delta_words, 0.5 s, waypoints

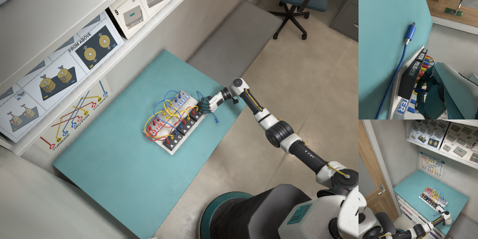R 164 1222 632, -86 44 25, -28 -1 -96, 0, tips 11 36 105, 18 56 110, 7 45 62, -10 43 56, -22 42 51. Base. Camera 1272, 5 91 41, 100 -5 0

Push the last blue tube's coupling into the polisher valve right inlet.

R right 1 down 5 near 1 tipnear 1 tipright 1t509517489i506476483m500500501r500501499l500501499 B500500500
